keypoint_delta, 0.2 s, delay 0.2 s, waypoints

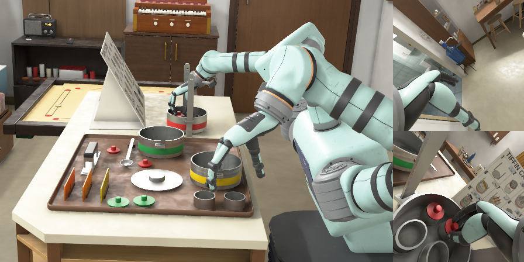R -30 585 1896, -4 100 1, -100 -3 -9, 17, tips 12 24 104, 21 55 105, 5 53 104. L 83 372 854, 0 100 0, 86 0 52, 81, tips 13 10 103, 18 -89 104, 3 -90 105. Base. Camera 640, 2 33 95, 100 -5 0

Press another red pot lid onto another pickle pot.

R500498501504500500495500499t500501500i500500500m499503501 L500500500499501500499501500 B500501500
